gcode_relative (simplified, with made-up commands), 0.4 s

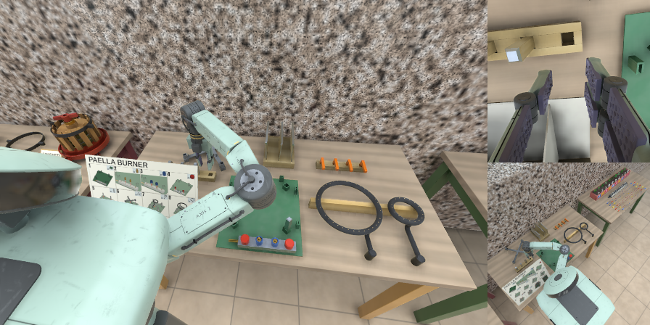R 663 -54 131, 0 -1 -100, -9 -100 1, 34. Base. Camera 62 -330 785, 68 13 -72, 15 -99 -3

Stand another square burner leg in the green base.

G91 G1 X27.4 Y48.6 Z-0.3 A0.2 B0.2 C5.3 S33.5
